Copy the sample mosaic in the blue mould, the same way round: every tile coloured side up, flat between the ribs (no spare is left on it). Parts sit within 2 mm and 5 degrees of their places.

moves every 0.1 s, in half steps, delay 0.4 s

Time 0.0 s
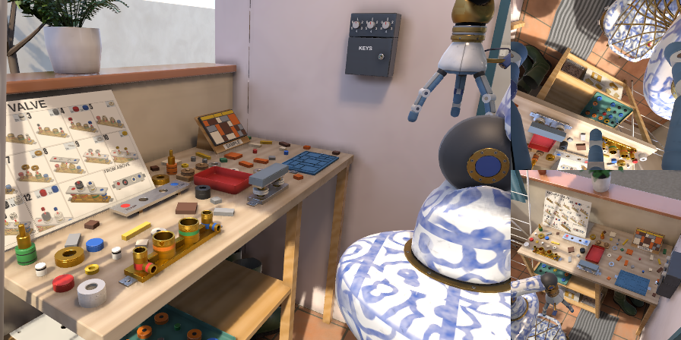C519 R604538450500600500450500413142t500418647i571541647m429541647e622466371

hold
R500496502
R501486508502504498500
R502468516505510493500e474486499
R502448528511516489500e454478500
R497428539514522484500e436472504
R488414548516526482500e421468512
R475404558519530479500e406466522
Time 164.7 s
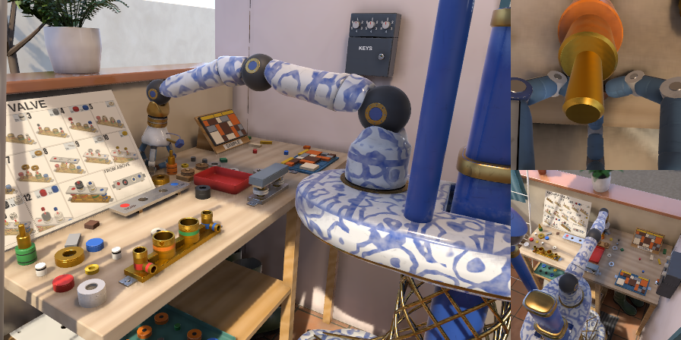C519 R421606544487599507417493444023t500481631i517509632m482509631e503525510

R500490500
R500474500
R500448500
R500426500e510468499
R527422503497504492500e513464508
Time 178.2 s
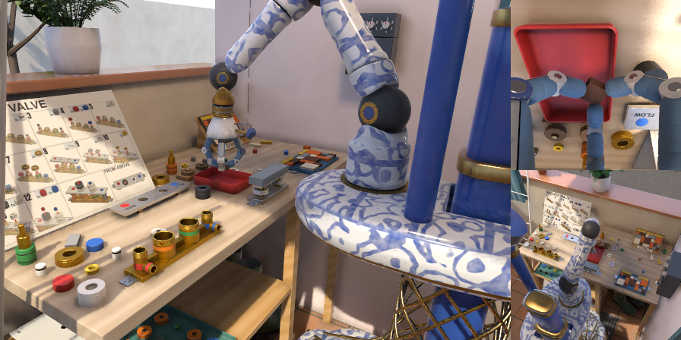C519 R481590509499600500411499454023t500480632i517509633m483509633e540472502

R592500587500538498500
R594500586500538498500
R594500586502538500500
R592500587502536500500e543508523
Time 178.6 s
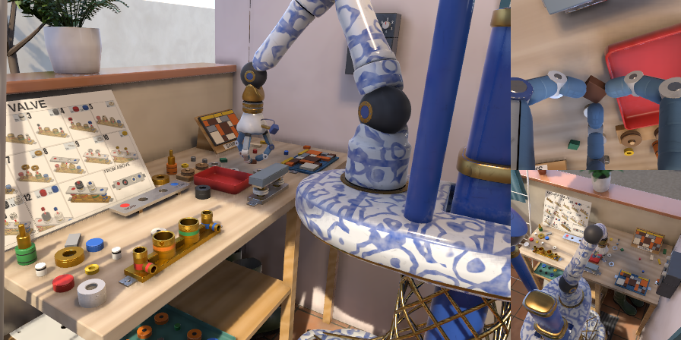C519 R501590528499600500402499482023t500480632i517509633m483509632e552468504

R590500587500532498500e542512529
R592500589500532498500e540514529
R592500587502530498500
R592502587502528500500
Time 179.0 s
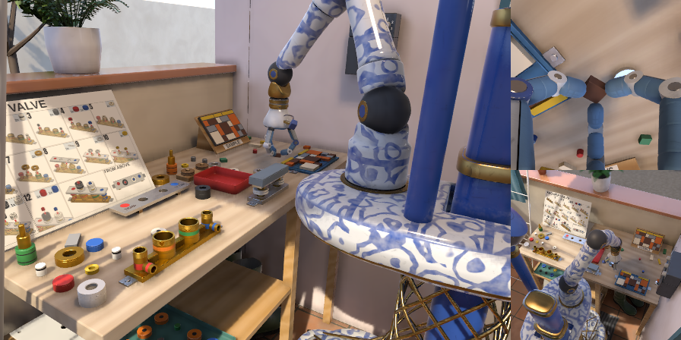C519 R520590546499600500400499510023t500480632i517509633m483509632e561468508

R590506587502524500500
R585514580502522500500
R576526569502518498500
R551534548502512498500
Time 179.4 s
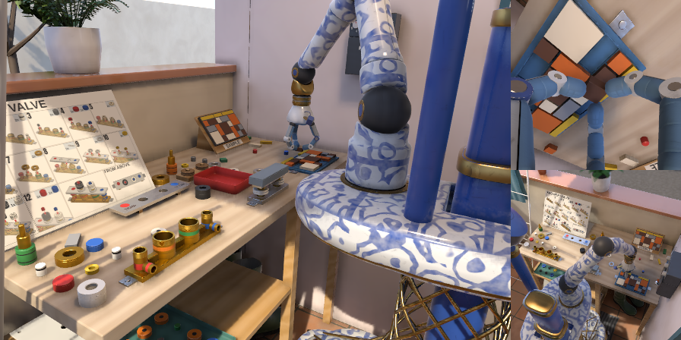C519 R540591565500600499406500533023t500480632i517509633m483509632e570471514

R526538527
R507524509502502500500
hold
hold
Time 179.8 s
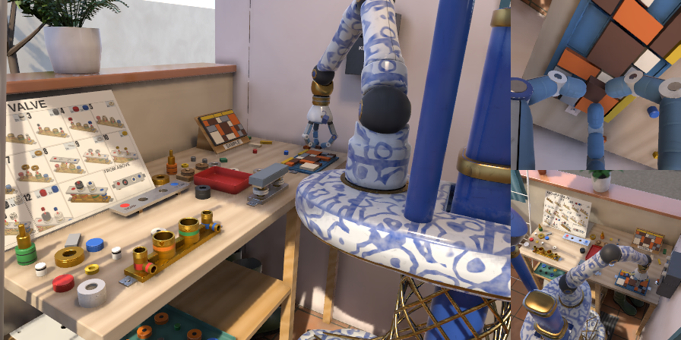C519 R558594582500600499412500548023t500480632i517509633m483509632e577478522

hold
R500508500
R502514500
R502514500
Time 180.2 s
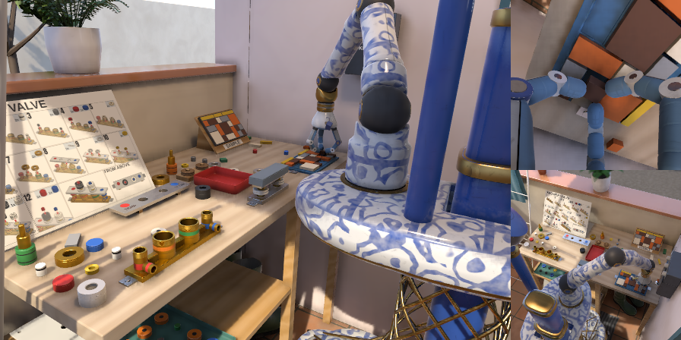C519 R562599585500600500413500550023t500480632i517509633m483509632e578482526

R500510500
hold
hold
hold
